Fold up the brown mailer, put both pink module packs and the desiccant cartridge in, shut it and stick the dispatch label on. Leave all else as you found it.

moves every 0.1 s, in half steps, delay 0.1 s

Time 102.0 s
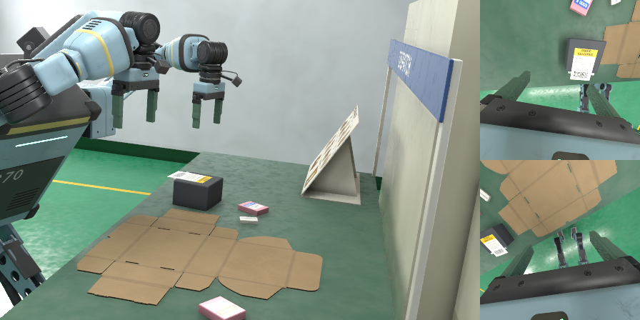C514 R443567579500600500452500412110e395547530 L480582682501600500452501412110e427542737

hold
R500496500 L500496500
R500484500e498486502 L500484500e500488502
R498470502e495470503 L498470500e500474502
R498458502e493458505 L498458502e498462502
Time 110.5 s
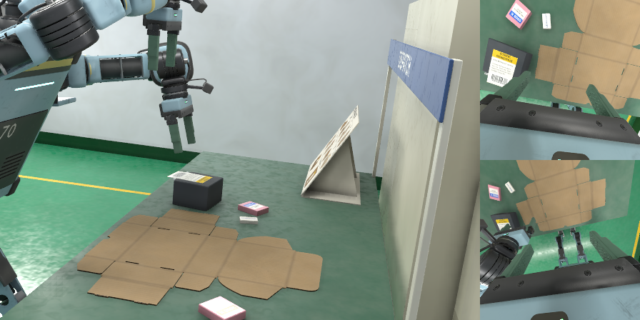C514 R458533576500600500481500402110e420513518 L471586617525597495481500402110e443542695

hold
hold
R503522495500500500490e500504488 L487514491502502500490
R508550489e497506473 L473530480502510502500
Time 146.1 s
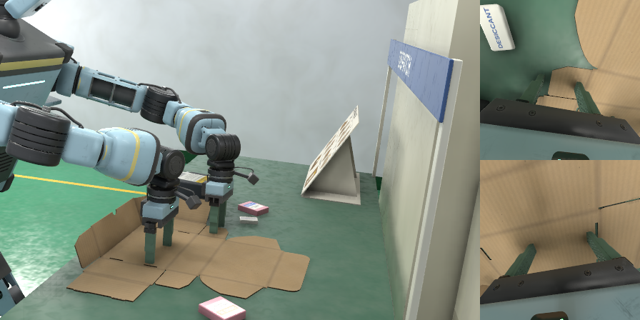C514 R463638561500600500477500403099e413562507 L496636608502600492477493403059e446569669

L500502478
L499500475
L500500482
L500498488
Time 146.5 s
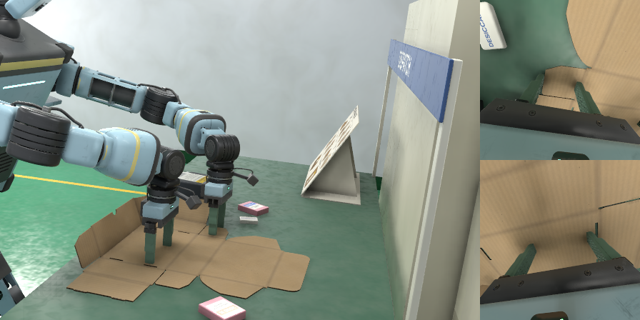C514 R463638561500600500477500403099e413562507 L496636604502600492478493403061e446569666

L500492488498502498500
L499478485497502495500e502484511
L500464482493500493496e502476519
L497454475484500491500
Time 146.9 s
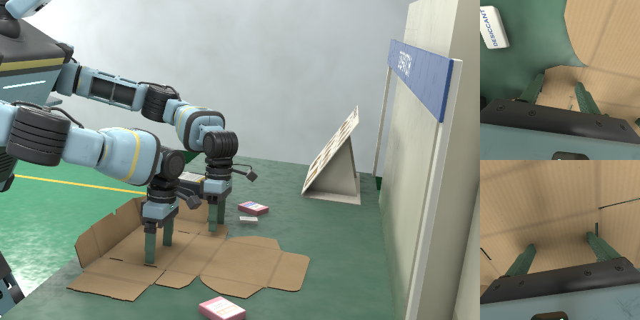C514 R463638561500600500477500403099e413562507 L496632604506600492477494403060e447566668

L494450468473502492500
L494456460470502496490
L491466453472502496478
L488486438
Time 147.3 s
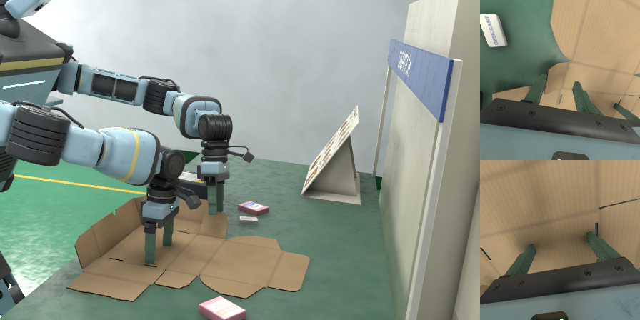C514 R463638561500600500477500403099e413562507 L494620598511596475476478405038e446563675

L487512432492502500497
L489534434502500500500
L491550445508498500500e503512444
L496562460510498500500e500514449
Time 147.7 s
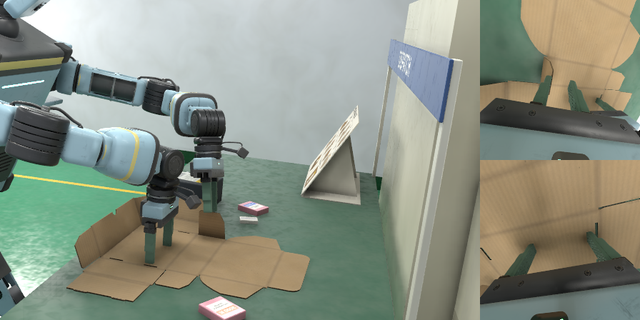C514 R463638561501600500477500403099e413562507 L491619584513596475475478406032e448563665

L499560477510498500500
L499512484
L495464493502502500464
L487448526505500503500
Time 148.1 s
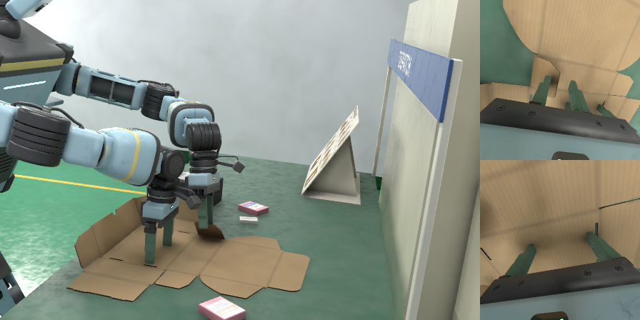C514 R463638561500600500477500403099e413562507 L489622581513597480476483404026e448563660

L478452559511500506500
L475468585516500511500
L474482597518500514500e498474561
L475488601518500512500
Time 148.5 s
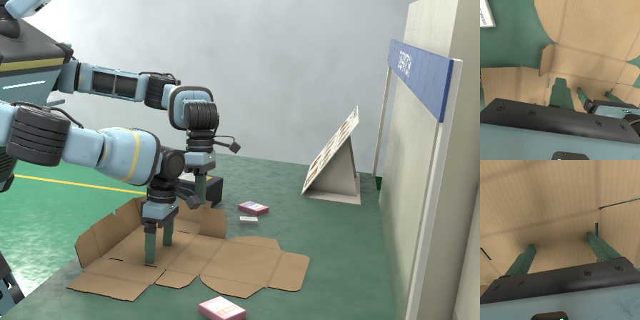C514 R463638561500600500477500403099e413562507 L483614597506599490477492403000e448558672

L475492603518500512500
L476500605514500509500
L480508606509500506500
L482516607e467498589
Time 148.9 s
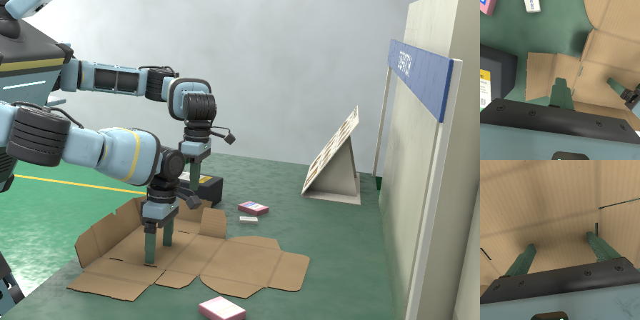C514 R463638561500600500477500403099e413562507 L477613620501600499477500403000e444556689

L485520603e462498586
L489528592
L491538576
L495550546
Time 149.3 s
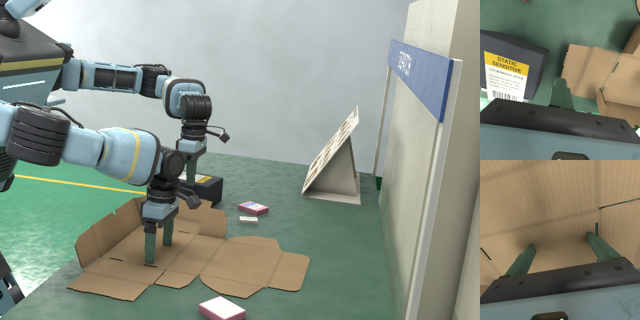C514 R463638561500600500477500403099e413562507 L474618640501600500477500403000e435557706

L501558516
L504558501500500502500
L503548495495500503500
L503526486491500504500
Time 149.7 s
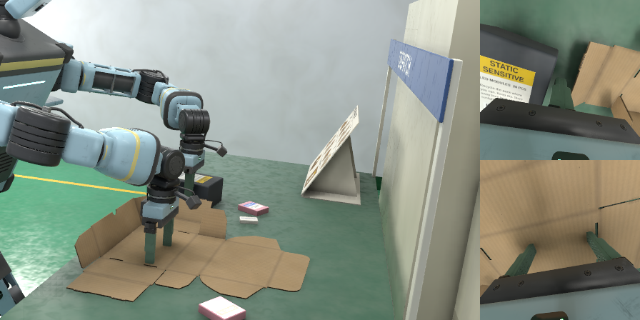C514 R463638561500600500477500403099e413562507 L473630642500600498477498403000e434562707

L503504476483500505500
L504482460472500507500e494498509
L502470449465500509500e494498509
L497462442472500507500e502496498
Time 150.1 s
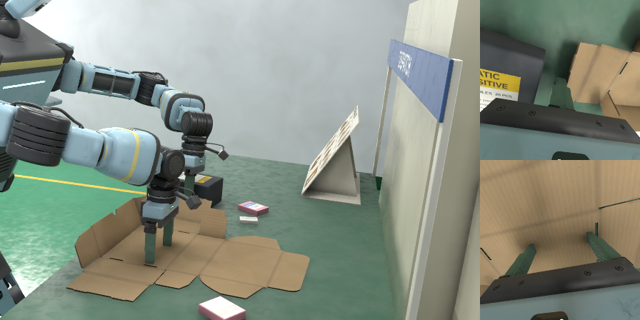C514 R463638561500600500477500403099e413562507 L473626635495598479477479405000e433563708

L490464439485500505500
L489466434496500501500
L488472436502500498500
L489472434
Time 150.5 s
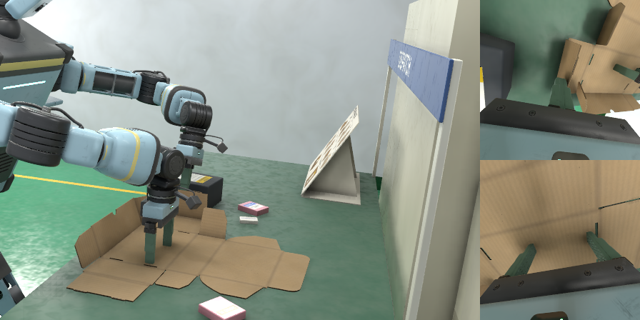C514 R464638561500600500477500403099e413562507 L470619621494596474477473406000e437561702

L489472434
L489476434495500503500e521490459
L492474439493500503500
L510454471502500500500
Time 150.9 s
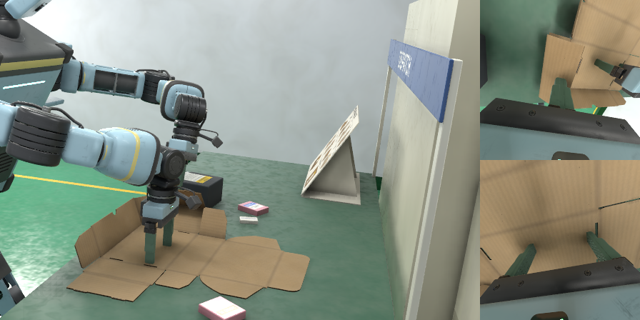C514 R464638561500600500477500403099e413562507 L467612608493596472478471407000e442559693

L526436501513500497500
L528446502526500493500
L521468486532500492500
L513488484521500496500
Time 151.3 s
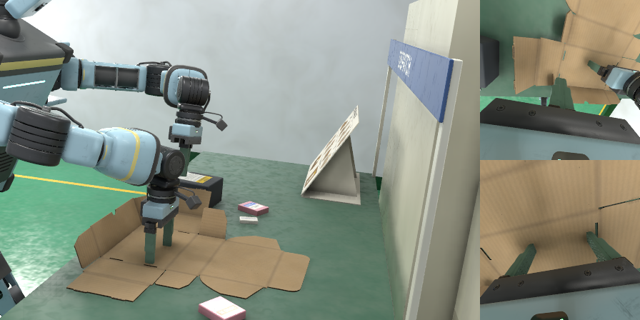C514 R464638561500600500477500403099e413562507 L471601606497599488477488404000e445551684

L507500493508500500500
hold
L504502501
hold
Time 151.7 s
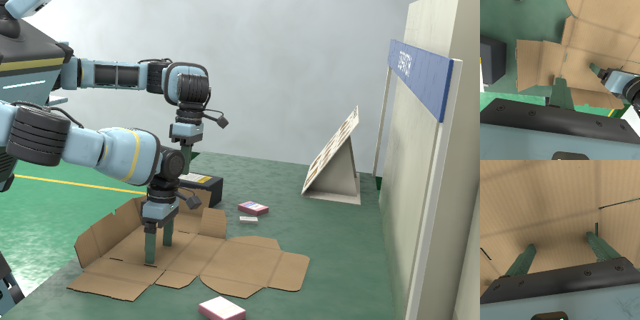C514 R464638561500600500477500403099e413562507 L472600606498600492477491403000e446550681

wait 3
L504506499
hold
L502506498
hold
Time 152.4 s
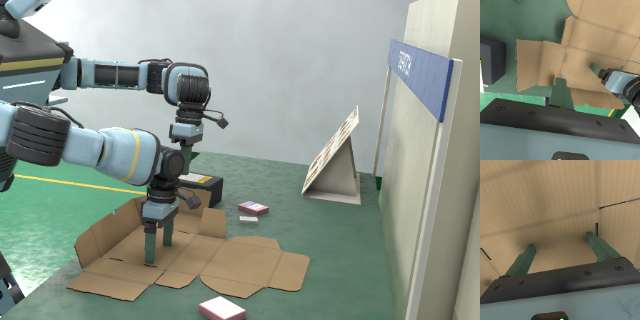C514 R464638561500600500477500403099e413562507 L472600606498600492477491403000e446550682

hold
hold
R496510489 L499512484502500498540
R492484478500500500460 L491524465504500499540
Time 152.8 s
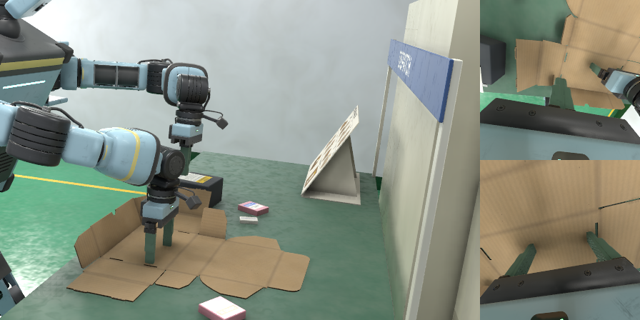C514 R463638560500600500477500403101e412562506 L472602605498600492477492403001e446551680

R477446454500500500460 L480536447508500500540e511504445
R461412439500500500460 L472546437509500498540e510508433
R445408430500500498460 L470556439509500496540
R434418433500500498460 L472566447507498497540
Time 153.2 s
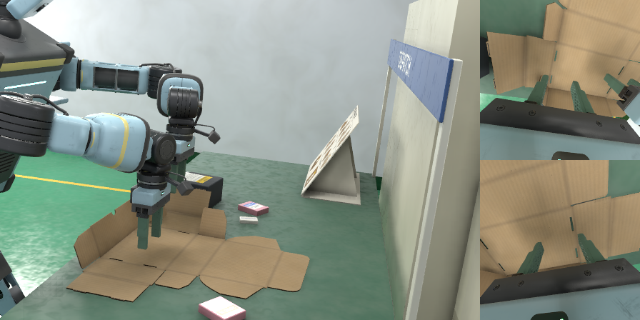C514 R456622548501600500477500403053e405552491 L466611592500600498477498403059e448553667

R411448455502500492460 L477576461504498499529
R389470482503500486461 L481576474500500500500
R375490503504500482500 L486564487
R373504513502500480500e441498447 L491550492
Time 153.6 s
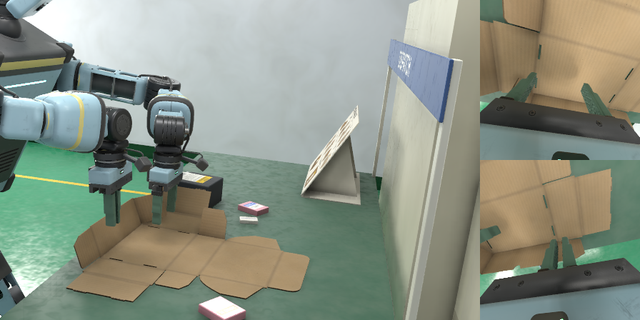C514 R433614542511599502477504403000e390548475 L463627586500600500477500403088e448562660

R389532512502500482500e456516465 L497540495e500514492
R415558507503500486500e468538475 L498536498
R453564501504500493500e480542488 L500532498
R482560496e491536496 L500534502
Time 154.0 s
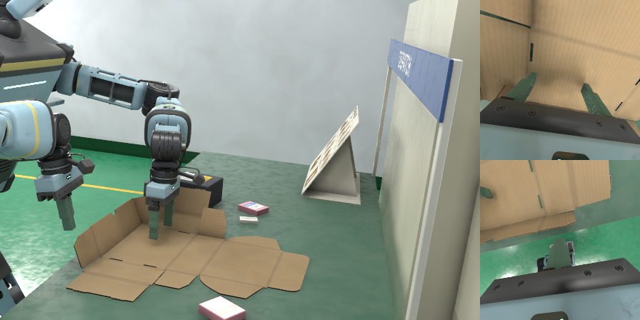C514 R415624544522597504478509403000e383554469 L462635585500600500477500403088e447565659

R499538496 L500532502
L500530500
L500530500
hold
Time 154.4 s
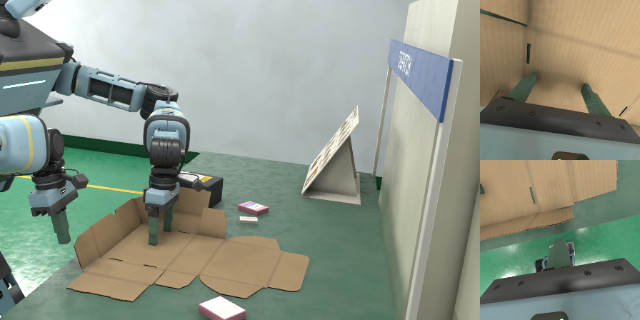C514 R414628544522597504478509403000e382556469 L462637585500600499477500403087e447566658

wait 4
L500532500
R507500497
hold
R507502497
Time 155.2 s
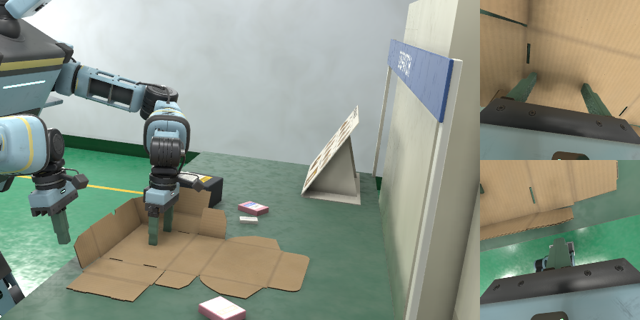C514 R415628543522597504478509403000e382556469 L462637585500600500477500403087e447567658

hold
hold
R525500489
R549500479
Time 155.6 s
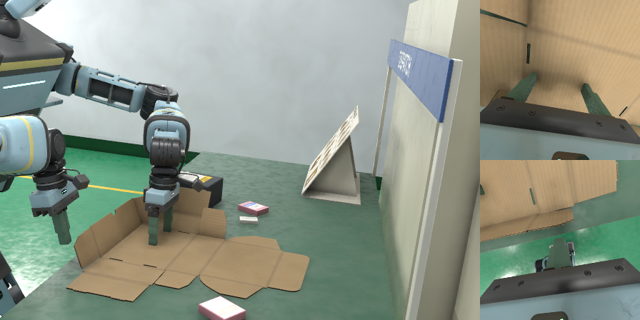C514 R415629543522597504478509403000e382556469 L462637585500600500477500403087e447567658

R564494476508498502500
R570486479518496504500
R571482494523496507500
R569482514527498508500
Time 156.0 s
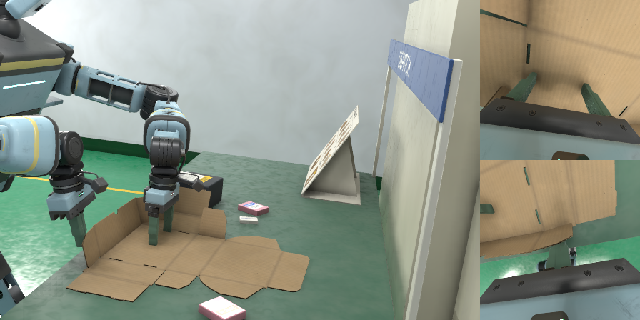C514 R428626539520597512479516404000e380555467 L462637585500600500477500403087e447567658

R564496538525498509500e532500521
R553514550520498510500
R533526558512496511500
R514532562506498511500
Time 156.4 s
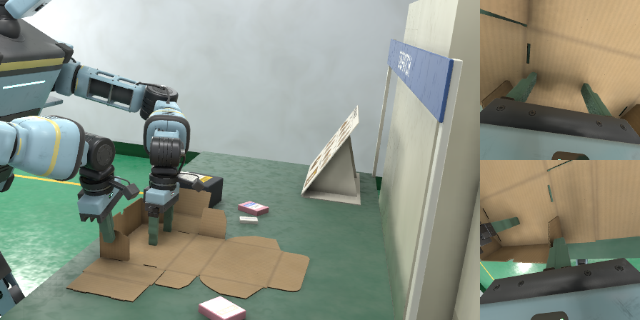C514 R440627547512595528479530407000e389557474 L462637585500600500477500403087e447567658

R497526555502498509500
R486518540501500504500
R488510520
R499504504
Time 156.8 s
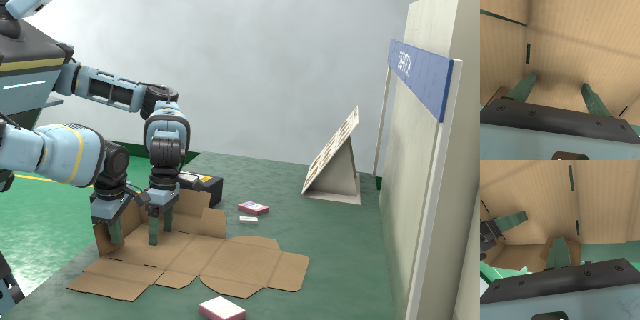C514 R439631558507595530479531407000e394560479 L462637585500600500477500403087e447567658

R514498480
R521490459500500498500
R510478439498502491500
R495470423492502488500
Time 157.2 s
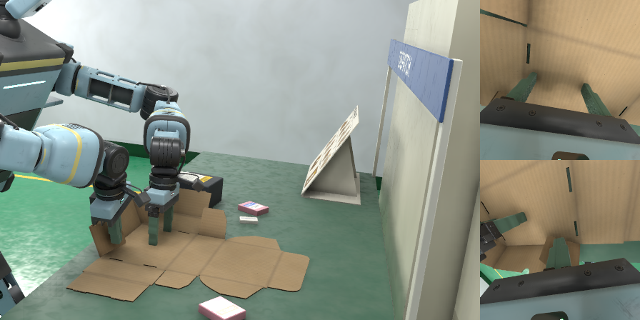C514 R441629553509595530479531407000e390558475 L462637585500600500477500403087e447567658

R499474406480500500500e465462470
R510486390465500513500
R514498380463500519500
R512512374470500518500
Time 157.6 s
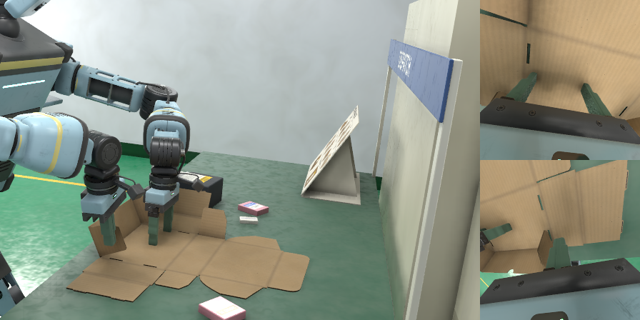C514 R441624531507599512478513403000e385551470 L462637585500600500477500403087e447566658

R508522371482500511500
R504534380491500504500e464504476
R503546413
R505552448
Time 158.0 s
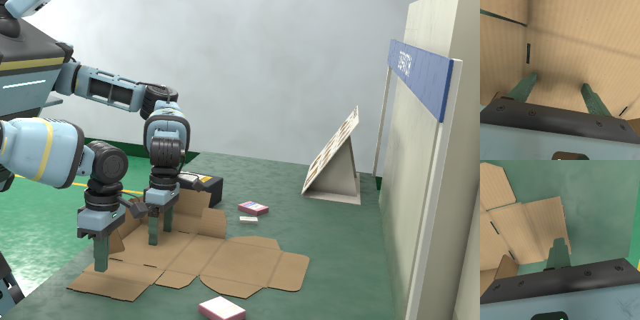C514 R441630505500600500478500403000e379552466 L462637585500600500477500403087e447566658

R505550476
R504542493
R504524501
R502510500
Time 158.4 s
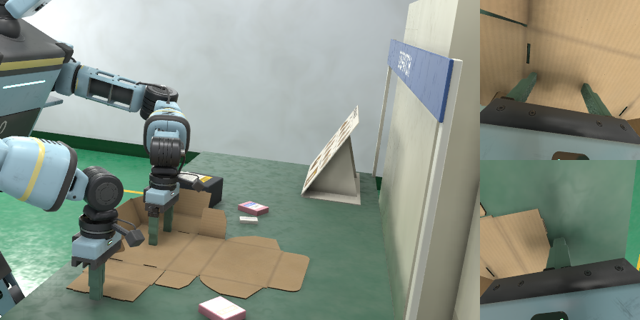C514 R442639501500600500478500402000e379556466 L462637585500600500477500403087e447566658

hold
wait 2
R504504511
R504502521
R507502524
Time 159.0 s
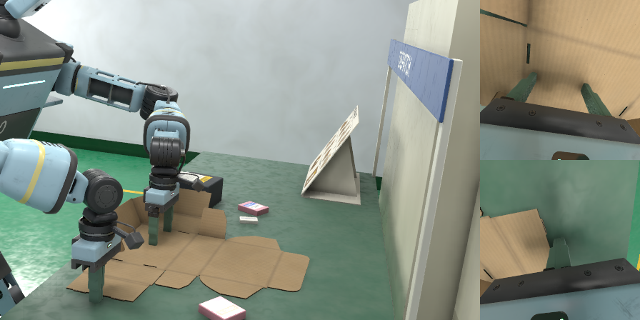C514 R442639502500600500478500402000e379556467 L462637585500600500477500403087e447566658

R509502518
R506498509502500500500
R506492509
R505476513508500500500
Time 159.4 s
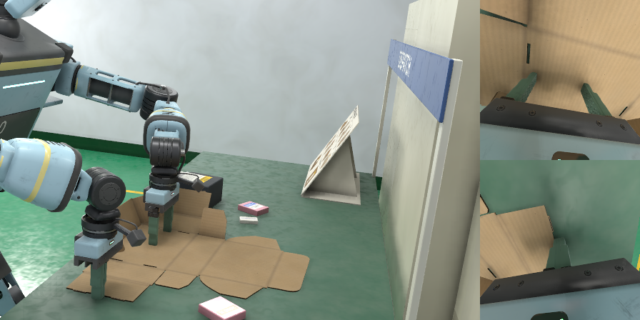C514 R442638504500600499478499403000e380556468 L462637585500600500477500403087e447566658

R509462518515500497500
R510452529528498493500
R514448544538498492500
R518452563537500491500
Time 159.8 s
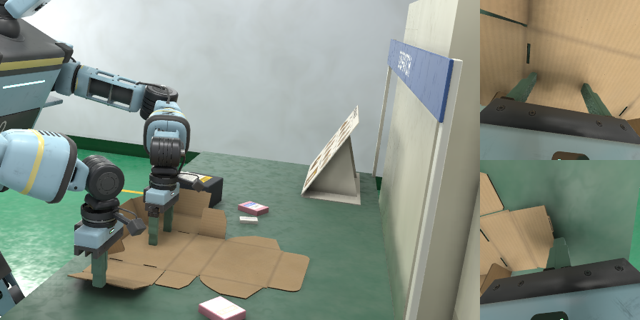C514 R442629507503599512478512403000e375554465 L462637585500600500477500403087e447566658

R520462580528500493500e513494507
R523470586513498498500
R522472582500500500500
R522470580
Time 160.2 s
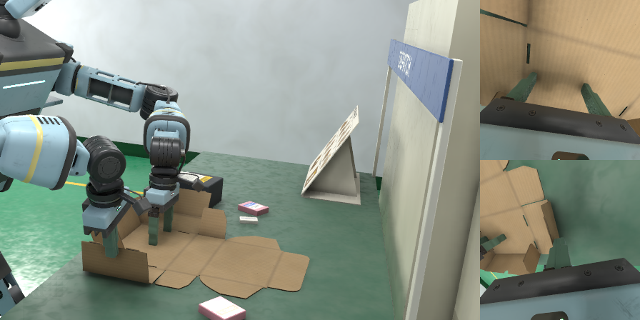C514 R446620523506596526479527406000e381552468 L462637585500600500477500403087e447566658

R521472578502500500500
R521480578508498500500e541492531
R521490578513500498500e537500530
R519500567513500498500e531506527
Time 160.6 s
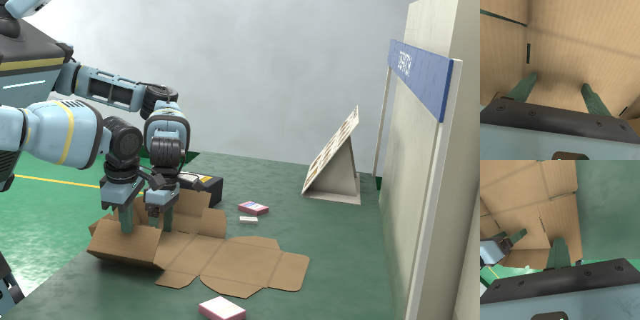C514 R450615540507596528479529407000e391550475 L462637585500600500477500403087e447566658

R515504548509500498500
R507494507
R501478467500500500540
R504462429496500501540
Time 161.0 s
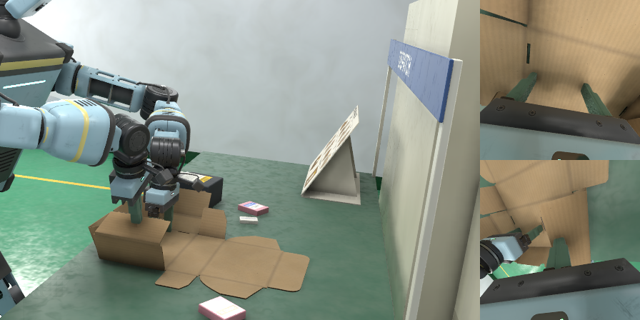C514 R452613547508594533479534408000e391550475 L462637585500600500477500403087e447566658

R514454409487500503540
R549466410465500509540
R583488421448500514528e571460570
R597530446459500512500e577488581
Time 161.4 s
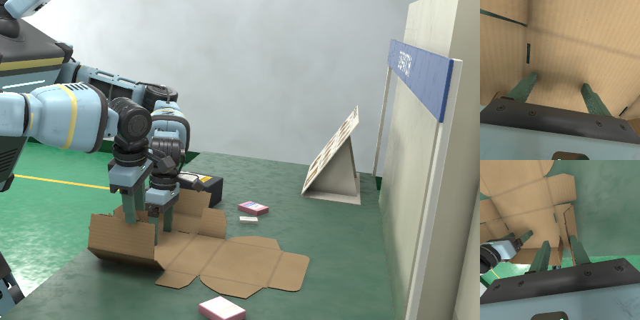C514 R458605529504599516478516404053e395543480 L462637585500600500477500403087e447566658

R593570466479500504500e565526572
R569602483495500497500
R545610499506500493500
R523604507507500493500
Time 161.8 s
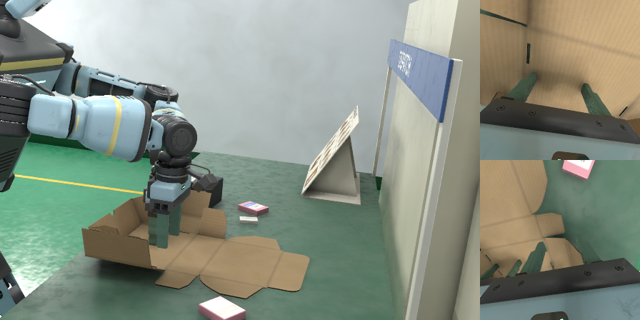C514 R474620523502600503478503403060e405552491 L462637585500600500477500403087e447566658

R511588508506500493500
R505568507
R504546503
R504524501
